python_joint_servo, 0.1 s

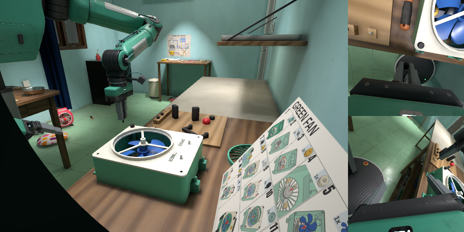R joints -20 6 -17 126 -126 91 -121, 268 -3 863, -13 81 -57, 60 52 61, 110. L joints 65 62 -104 134 55 -74 88, 346 256 876, 1 0 -100, 17 -99 0, 14. Torso joints 728. Base. Camera 864 -256 1153, -46 81 -37, 87 49 -1
right.servo_j([-0.357, 0.101, -0.299, 2.196, -2.203, 1.595, -2.111])
right.gripper.move(0.110)
left.servo_j([1.141, 1.088, -1.809, 2.336, 0.967, -1.290, 1.533])
left.gripper.move(0.014)
torso.move(0.728)
base.move(0.000, 0.000, 0.000)

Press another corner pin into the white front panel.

right.servo_j([-0.358, 0.101, -0.299, 2.195, -2.203, 1.594, -2.113])
left.servo_j([1.171, 0.936, -1.788, 2.288, 1.013, -1.340, 1.616])
left.gripper.move(0.000)
